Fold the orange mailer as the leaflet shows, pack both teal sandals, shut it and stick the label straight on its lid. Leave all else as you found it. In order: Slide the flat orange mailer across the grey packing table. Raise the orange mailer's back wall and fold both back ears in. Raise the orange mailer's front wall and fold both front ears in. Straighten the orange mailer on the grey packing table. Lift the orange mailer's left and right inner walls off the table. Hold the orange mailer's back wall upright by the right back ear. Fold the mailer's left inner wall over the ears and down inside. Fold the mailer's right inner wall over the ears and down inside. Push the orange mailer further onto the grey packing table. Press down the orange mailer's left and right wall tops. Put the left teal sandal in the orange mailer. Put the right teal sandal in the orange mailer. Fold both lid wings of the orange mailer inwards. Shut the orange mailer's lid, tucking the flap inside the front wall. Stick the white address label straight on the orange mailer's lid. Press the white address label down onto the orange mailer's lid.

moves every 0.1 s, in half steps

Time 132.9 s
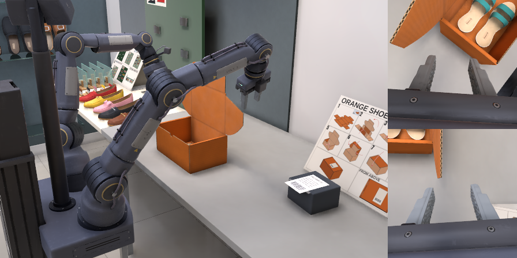C522 R549617599499589545579474555050e481586541 L472631684542587474453496412046e386574647

L513476609505564472495e602536559
L551486602506562467500
L573498585505554468495
L576504565504544470500
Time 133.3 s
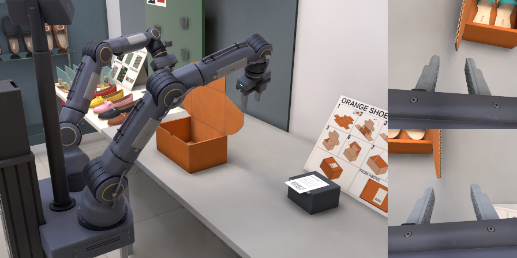C522 R549617599499589545579474555050e481586541 L483629704546578458422513439036e408585662

L565504546504532475495
L538504522502516487500
L514500504500506496495
hold
